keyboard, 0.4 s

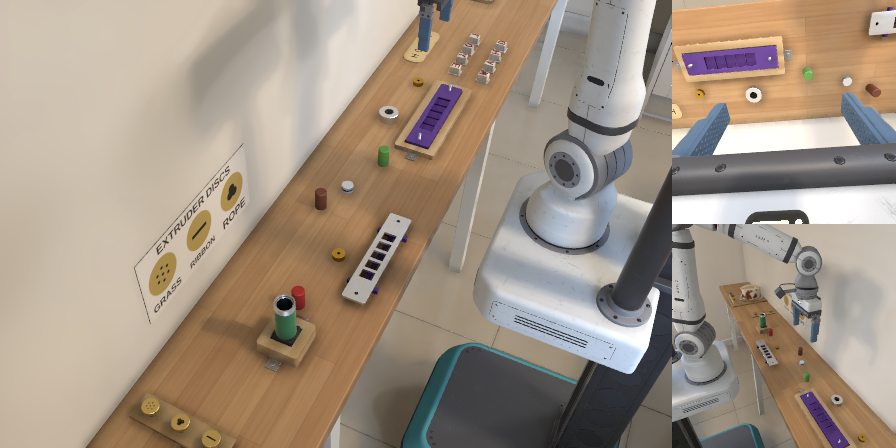R 205 771 1253, 0 100 0, -43 0 -90, 110. Base. Camera 1102, 1 73 69, 100 -2 0

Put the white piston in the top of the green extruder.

> a1 B 52 0 2.5
